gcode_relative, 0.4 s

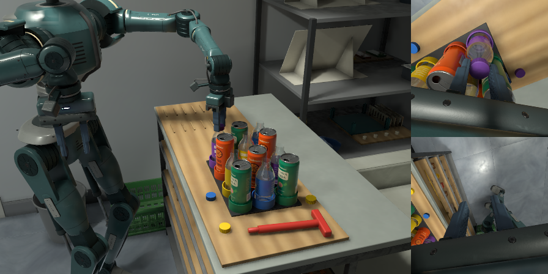R 361 -428 332, 0 0 -100, -85 -53 0, 36. L 534 92 170, 0 0 -100, 15 99 0, 30. Base. Camera 888 -1073 763, -29 84 -46, 95 32 -2

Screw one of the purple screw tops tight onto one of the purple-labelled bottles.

T2 G91 G1 X-0.3 Y1.6 Z-11.0 A-0.1 B-0.4 C-22.2 S0.9
